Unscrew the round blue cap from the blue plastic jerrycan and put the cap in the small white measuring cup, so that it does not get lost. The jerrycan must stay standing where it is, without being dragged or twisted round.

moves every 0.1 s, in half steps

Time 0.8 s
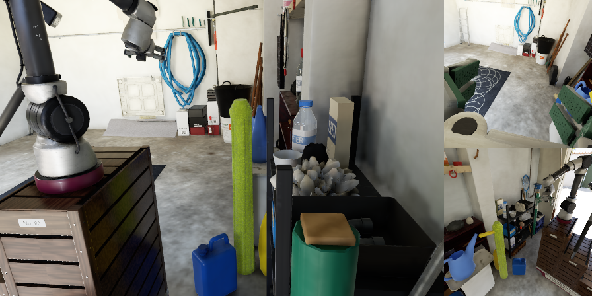C519 R425514572489526596598521506112

R543616503471508507500
R541616501469506506500
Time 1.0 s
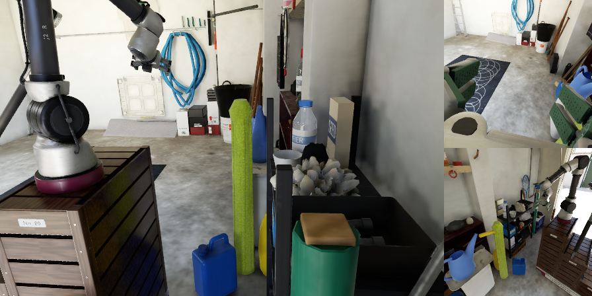C519 R429527572490536593597524501112

R541614501470504504500
R539616500470502504500
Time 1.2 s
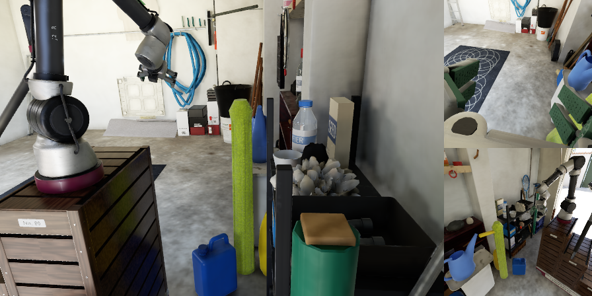C519 R434539572490545589597525498112

R538618498470502504500
R536616497472502503500
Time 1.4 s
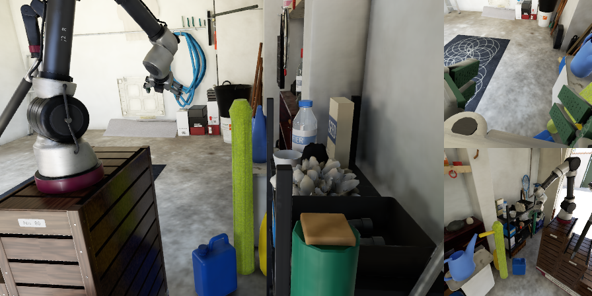C519 R439552572490554584596527494112

R535616495472500503500
R533618494473498501500
